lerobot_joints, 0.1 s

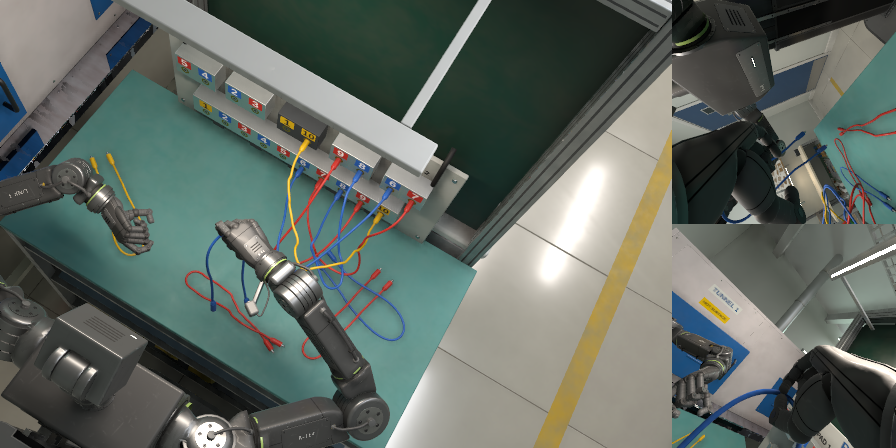R joints 70 48 -38 125 100 -43 3, 414 -23 415, 18 71 -68, 22 65 73, 0, tips 15 30 90, 16 44 92, 5 38 53, -8 36 47, -18 35 43. L joints 40 72 -33 125 -40 59 46, 390 133 254, 52 -75 -41, 82 57 0, 24, tips 13 -14 91, 13 -65 91, 5 -37 62, -8 -34 56, -18 -32 50. Torso joints 657. Base. Camera 16 -312 1710, 38 8 -92, 49 -86 13
{"right_j1.pos": 70.1, "right_j2.pos": 48.0, "right_j3.pos": -38.2, "right_j4.pos": 125.2, "right_j5.pos": 99.9, "right_j6.pos": -43.5, "right_j7.pos": 3.0, "right_grip.pos": 0, "right_thumb_x.pos": 15.0, "right_thumb_y.pos": 30.3, "right_thumb_z.pos": 90.3, "right_index_x.pos": 16.1, "right_index_y.pos": 44.0, "right_index_z.pos": 92.3, "right_middle_x.pos": 5.5, "right_middle_y.pos": 38.1, "right_middle_z.pos": 52.6, "right_ring_x.pos": -8.4, "right_ring_y.pos": 36.1, "right_ring_z.pos": 46.9, "right_little_x.pos": -18.2, "right_little_y.pos": 35.0, "right_little_z.pos": 42.8, "left_j1.pos": 39.7, "left_j2.pos": 71.6, "left_j3.pos": -32.6, "left_j4.pos": 125.5, "left_j5.pos": -40.0, "left_j6.pos": 59.3, "left_j7.pos": 46.4, "left_grip.pos": 30, "left_thumb_x.pos": 13.1, "left_thumb_y.pos": -14.4, "left_thumb_z.pos": 90.6, "left_index_x.pos": 13.3, "left_index_y.pos": -64.9, "left_index_z.pos": 91.1, "left_middle_x.pos": 5.1, "left_middle_y.pos": -36.8, "left_middle_z.pos": 62.4, "left_ring_x.pos": -8.1, "left_ring_y.pos": -34.2, "left_ring_z.pos": 55.5, "left_little_x.pos": -17.5, "left_little_y.pos": -32.3, "left_little_z.pos": 49.8, "t1.pos": 657.3, "forward.pos": 0.0, "left.pos": 0.0, "turn_left.pos": 0.0}

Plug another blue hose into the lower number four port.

{"right_j1.pos": 73.3, "right_j2.pos": 38.0, "right_j3.pos": -43.1, "right_j4.pos": 116.8, "right_j5.pos": 99.7, "right_j6.pos": -44.2, "right_j7.pos": -2.2, "right_grip.pos": 0, "right_thumb_x.pos": 16.5, "right_thumb_y.pos": 43.8, "right_thumb_z.pos": 82.8, "right_index_x.pos": 18.6, "right_index_y.pos": 30.5, "right_index_z.pos": 82.8, "right_middle_x.pos": 5.5, "right_middle_y.pos": 38.1, "right_middle_z.pos": 52.6, "right_ring_x.pos": -8.9, "right_ring_y.pos": 35.6, "right_ring_z.pos": 47.3, "right_little_x.pos": -17.9, "right_little_y.pos": 35.0, "right_little_z.pos": 42.8, "left_j1.pos": 39.8, "left_j2.pos": 71.7, "left_j3.pos": -32.5, "left_j4.pos": 125.5, "left_j5.pos": -39.9, "left_j6.pos": 59.3, "left_j7.pos": 46.5, "left_grip.pos": 30, "left_thumb_x.pos": 13.5, "left_thumb_y.pos": -14.4, "left_thumb_z.pos": 90.5, "left_index_x.pos": 13.0, "left_index_y.pos": -64.9, "left_index_z.pos": 91.1, "left_middle_x.pos": 5.2, "left_middle_y.pos": -36.6, "left_middle_z.pos": 62.1, "left_ring_x.pos": -8.7, "left_ring_y.pos": -34.2, "left_ring_z.pos": 54.8, "left_little_x.pos": -17.4, "left_little_y.pos": -32.3, "left_little_z.pos": 49.9, "t1.pos": 656.3, "forward.pos": 0.1, "left.pos": -0.1, "turn_left.pos": 0.0}
